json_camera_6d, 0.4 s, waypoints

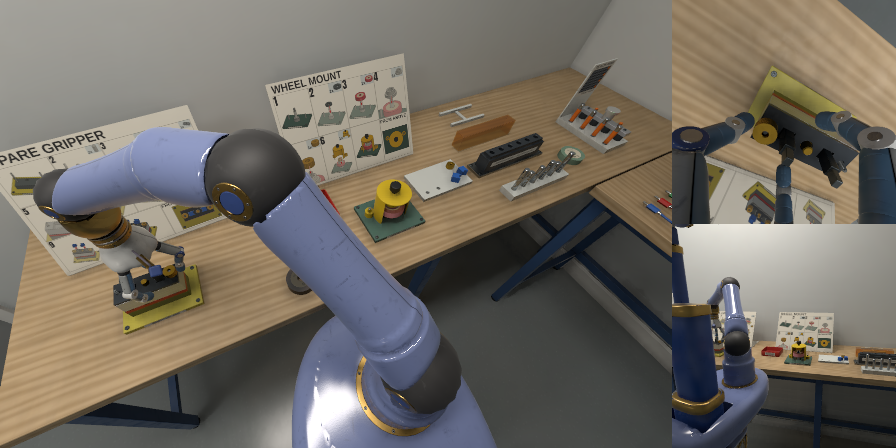R -378 107 621, 1 59 81, -91 34 -24, 73, tips 0 -43 147, 39 23 147, -39 22 147. Base. Head -14 54. Camera 666, 0 -59 -81
{"arm": {"position": [-0.378, 0.107, 0.621], "rotation": [0.420, 0.730, -0.539, -0.908, 0.343, -0.242], "gripper": 0.073, "thumb": [0.000, -0.043, 0.147], "index": [0.039, 0.023, 0.147], "middle": [-0.039, 0.022, 0.147]}, "base": [0.000, 0.000, 0.000], "head": [-0.246, 0.943]}

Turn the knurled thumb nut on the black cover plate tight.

{"arm": {"position": [-0.399, 0.108, 0.622], "rotation": [0.420, 0.727, -0.543, -0.907, 0.344, -0.241], "gripper": 0.074, "thumb": [0.000, -0.044, 0.147], "index": [0.039, 0.023, 0.147], "middle": [-0.039, 0.022, 0.147]}, "base": [0.000, 0.000, -0.001], "head": [-0.245, 0.943]}
